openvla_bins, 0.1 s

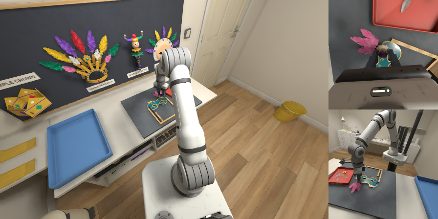R -26 -126 934, 0 64 77, 88 37 -31, 35. Camera 708, 0 -64 -77

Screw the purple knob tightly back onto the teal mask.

128 128 128 128 128 128 34
